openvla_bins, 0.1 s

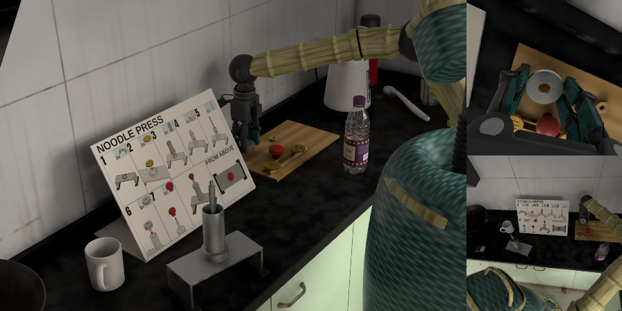R 38 -39 1979, 3 88 48, 53 -42 73, 54. Base. Camera 1770, -3 -88 -48

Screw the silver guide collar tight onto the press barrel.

128 115 115 128 124 126 100 128 128 128
